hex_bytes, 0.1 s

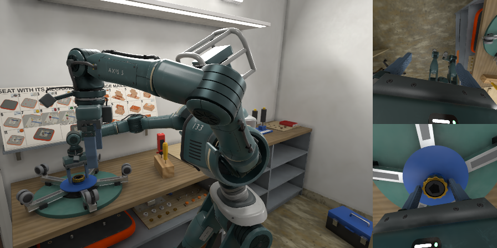R -531 547 1029, 0 100 1, -76 1 -65, 68. L -217 206 513, 0 100 0, -26 0 96, 110. Base. Camera 1408, 0 25 97, 100 -1 0

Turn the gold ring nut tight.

800800800800800800BE2800800800800800800000800800800
